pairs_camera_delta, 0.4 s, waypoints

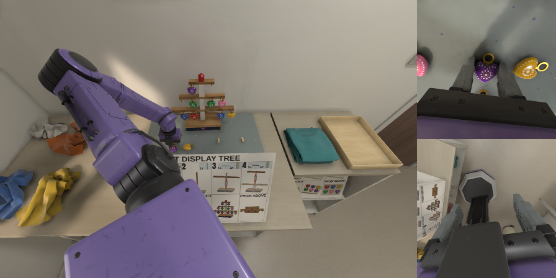R 378 233 222, 0 62 78, 54 66 -52, 94. L -178 42 840, 0 62 79, 100 3 -2, 42. Base. Head 57 52. Camera 710, 0 -62 -78

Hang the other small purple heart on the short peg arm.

R: position x=+0 y=+0 z=+0 | L: position x=+57 y=-87 z=-45 rotation rx=+27.0 ry=-1.1 rz=-0.4 grip=-5 | base forward=+0 left=+0 turn_left=+0.0
